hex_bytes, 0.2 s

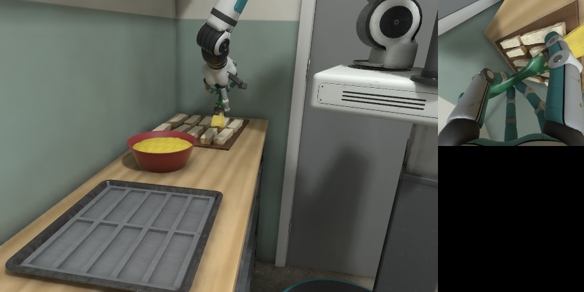R 15 182 1068, 11 64 76, -99 0 15, 18, tips 0 -18 147, 89 -29 145, 10 13 146, -10 14 147, -96 -31 142. Base. Camera 1205, 1 34 94, 100 -2 0

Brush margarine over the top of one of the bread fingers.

7E67E98598467FC832FB5800800800800800800800800800800800800800800800800800800
